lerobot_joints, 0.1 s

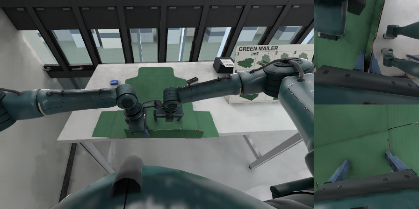R joints 85 32 -111 104 61 -67 90, 474 -128 17, 29 -5 -95, -16 -99 0, 100. L joints 81 21 -99 101 83 -66 -20, 395 -18 54, -4 -24 -97, -98 18 -1, 14. Torso joints 367. Base. Head -10 46. Camera 107 -14 516, 68 -12 -72, -17 -99 0
{"right_j1.pos": 84.7, "right_j2.pos": 32.4, "right_j3.pos": -110.8, "right_j4.pos": 103.7, "right_j5.pos": 60.9, "right_j6.pos": -67.3, "right_j7.pos": 90.3, "right_grip.pos": 91, "left_j1.pos": 80.8, "left_j2.pos": 20.8, "left_j3.pos": -98.9, "left_j4.pos": 101.1, "left_j5.pos": 83.4, "left_j6.pos": -66.5, "left_j7.pos": -20.0, "left_grip.pos": 13, "t1.pos": 366.9, "forward.pos": 0.0, "left.pos": 0.0, "turn_left.pos": 0.0, "pan.pos": -9.8, "tilt.pos": 46.3}

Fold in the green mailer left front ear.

{"right_j1.pos": 83.9, "right_j2.pos": 32.1, "right_j3.pos": -111.2, "right_j4.pos": 102.9, "right_j5.pos": 60.8, "right_j6.pos": -66.5, "right_j7.pos": 89.8, "right_grip.pos": 91, "left_j1.pos": 80.7, "left_j2.pos": 20.9, "left_j3.pos": -98.8, "left_j4.pos": 101.0, "left_j5.pos": 84.0, "left_j6.pos": -66.7, "left_j7.pos": -20.4, "left_grip.pos": 9, "t1.pos": 366.3, "forward.pos": 0.1, "left.pos": 0.0, "turn_left.pos": 0.0, "pan.pos": -9.8, "tilt.pos": 46.2}
